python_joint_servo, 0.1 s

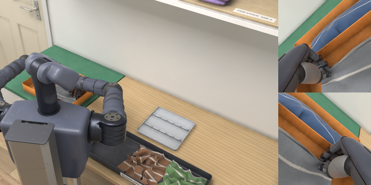R joints 76 -5 -93 63 41 -78 98, 623 104 25, 4 10 -99, 94 -34 0, 0, tips 16 40 125, 23 53 126, 4 52 125, -13 53 122, -28 54 110. L joints 71 36 -73 50 89 -49 -24, 723 297 25, 0 -1 -100, -87 49 -1, 0, tips 15 -41 126, 21 -55 127, 5 -53 127, -13 -53 122, -28 -54 109. Torso joints 622. Camera -744 -371 1183, 78 5 -62, 10 -99 5
right.servo_j([1.332, -0.094, -1.631, 1.099, 0.715, -1.367, 1.708])
right.gripper.move(0.000)
right.move_thumb(0.016, 0.040, 0.125)
right.move_index(0.023, 0.053, 0.126)
right.move_middle(0.004, 0.052, 0.125)
right.move_ring(-0.013, 0.053, 0.122)
right.move_little(-0.028, 0.054, 0.110)
left.servo_j([1.233, 0.635, -1.271, 0.864, 1.557, -0.856, -0.420])
left.gripper.move(0.000)
left.move_thumb(0.015, -0.041, 0.126)
left.move_index(0.021, -0.055, 0.127)
left.move_middle(0.005, -0.053, 0.127)
left.move_ring(-0.013, -0.053, 0.122)
left.move_little(-0.028, -0.054, 0.109)
torso.move(0.622)

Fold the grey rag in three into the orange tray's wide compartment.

right.servo_j([1.332, -0.094, -1.631, 1.100, 0.714, -1.367, 1.709])
right.gripper.move(0.016)
right.move_thumb(0.015, 0.030, 0.124)
right.move_index(0.021, 0.063, 0.125)
right.move_middle(0.004, 0.064, 0.125)
right.move_ring(-0.013, 0.061, 0.122)
right.move_little(-0.028, 0.062, 0.109)
left.servo_j([1.233, 0.635, -1.271, 0.865, 1.557, -0.855, -0.419])
left.gripper.move(0.016)
left.move_thumb(0.015, -0.030, 0.123)
left.move_index(0.021, -0.063, 0.124)
left.move_middle(0.004, -0.064, 0.125)
left.move_ring(-0.012, -0.062, 0.121)
left.move_little(-0.028, -0.062, 0.109)
